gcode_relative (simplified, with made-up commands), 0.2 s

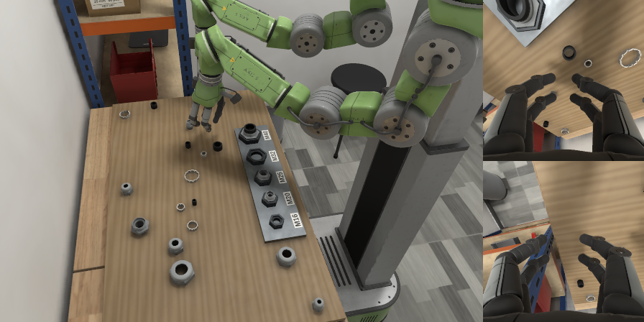R 442 -340 98, 0 0 -100, 19 98 0, 49, tips 19 -32 147, 18 33 147, -18 33 147, -18 -33 146. L 475 -125 96, 11 -9 -99, 60 80 -1, 24, tips 19 20 146, 18 -20 146, -18 -19 146, -18 19 146. Base. Camera 547 740 832, -14 -68 -72, -98 19 1

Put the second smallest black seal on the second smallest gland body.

T1 G91 G1 X0.0 Y0.0 Z0.0 A0.0 B0.0 C0.0 S49.7
T2 G91 G1 X37.2 Y1.8 Z-6.3 A2.5 B3.3 C9.7 S24.1
